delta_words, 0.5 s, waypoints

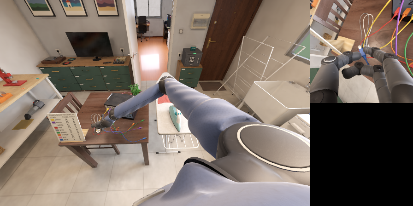R -519 846 578, -63 69 35, 77 51 37, 0, tips 0 -11 166, 15 13 176, -15 -25 119. Base. Camera 1737, 0 69 72, 100 0 0

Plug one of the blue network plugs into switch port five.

R right 58 down 8 away 38 tipnear 4 cw 35 tipleft 6t500510494i500485493m500500500 B500500500
